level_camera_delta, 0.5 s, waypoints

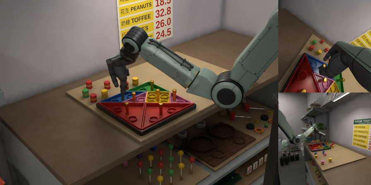R -102 633 1273, 3 100 7, -50 -5 87, 19, tips 19 30 149, 20 83 150, 8 53 88, -13 48 79. Base. Camera 726, -2 46 89, 100 4 0

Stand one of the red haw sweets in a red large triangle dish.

R397512530496468505502t500499500i500501500m500500502r500500500 B500500500
